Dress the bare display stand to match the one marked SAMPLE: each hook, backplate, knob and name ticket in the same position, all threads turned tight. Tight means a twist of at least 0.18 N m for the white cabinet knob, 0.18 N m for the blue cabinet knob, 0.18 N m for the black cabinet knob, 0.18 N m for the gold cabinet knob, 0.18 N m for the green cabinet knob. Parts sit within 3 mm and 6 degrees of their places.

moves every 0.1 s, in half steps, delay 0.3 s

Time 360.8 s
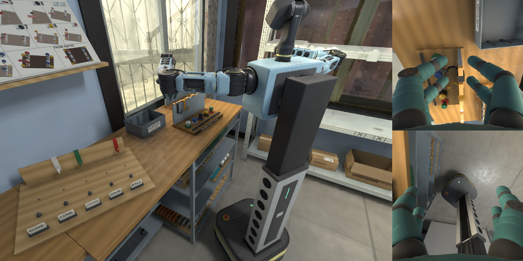C531 R633603564500600500596500471112t519434631i519566631m481566631r481434631e704558536 L462612525500600501424499565029t519522631i519477631m481477631r481523631e476564452

L417532375500512500500
L417532375500512500500
L417532375497512501500
L417530375497510501500
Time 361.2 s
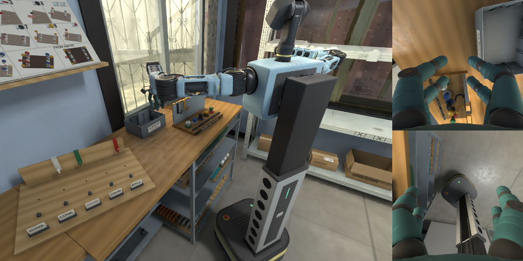C531 R633603564500600500596500471112t519434631i519566631m481566631r481434631e704558536 L446618502500600501430500571029t519522631i519477631m481477631r481523631e476565433

L417530375499510502500
L419532375499512502500
L422530379499512502500
L428528390499510502500
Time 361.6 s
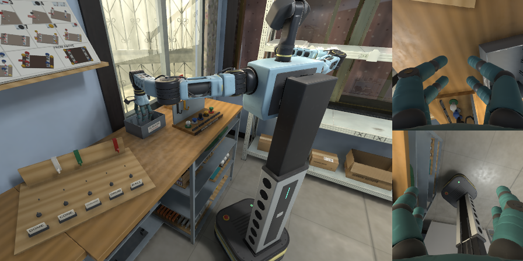C531 R633603563500600500596500471112t519434631i519566631m481566631r481434631e704558536 L431624480501600500435501576029t519522631i519477631m481477631r481523631e478564421

L442522410499508502500
L458514435499506502500
L477508464
L491502484
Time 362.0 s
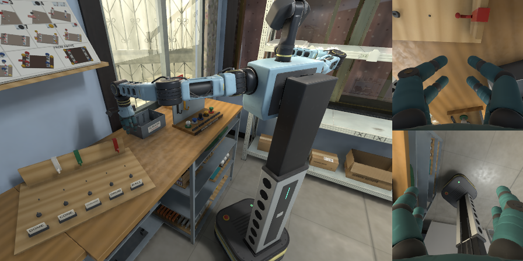C531 R633603563500600500596500471112t519434631i519566631m481566631r481434631e704558536 L417630458501600500440500580029t519522631i519477631m481477631r481523631e480564417

hold
hold
hold
hold
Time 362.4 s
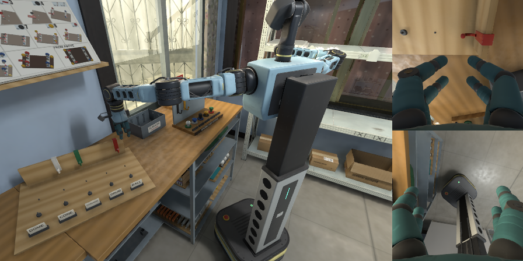C531 R633603563500600500596500471112t519434631i519566631m481566631r481434631e704558536 L412632452501600500442500582029t519522631i519477631m481477631r481523631e479564418

hold
L504498501
L506498502
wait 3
B501501500
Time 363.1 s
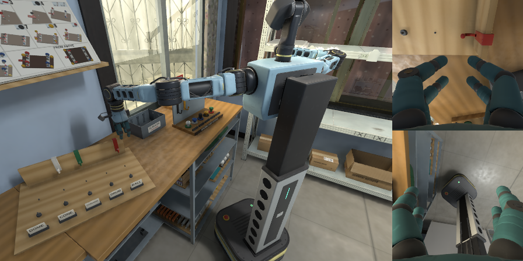C531 R633603563500600500596500471112t519434631i519566631m481566631r481434631e704558536 L412632452500600500442500581029t519522631i519477631m481477631r481523631e479564417

B507506500
B517514500
B524519500
B522518500
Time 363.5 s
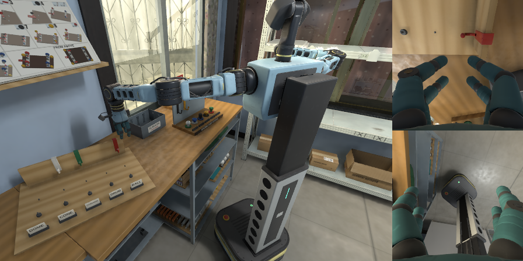C531 R633603564500600500596500471112t519434631i519566631m481566631r481434631e704558536 L412631452500600500442500581029t519522631i519477631m481477631r481523631e479564417

B512511500
hold
hold
hold
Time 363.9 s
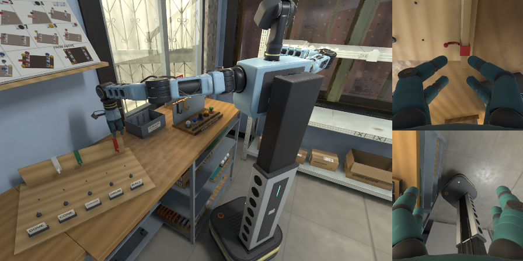C531 R621604569500600499596500471112t519434631i519566631m481566631r481434631e694558540 L400633458501600500442501581029t519522631i519477631m481477631r481523631e469564422

hold
hold
hold
hold
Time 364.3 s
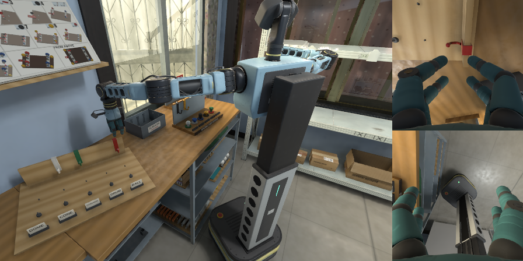C531 R624603567499600500596501471112t519434631i519566631m481566631r481434631e694558540 L403630456500600500442500581029t519522631i519477631m481477631r481523631e469564421

L506494496
hold
hold
hold
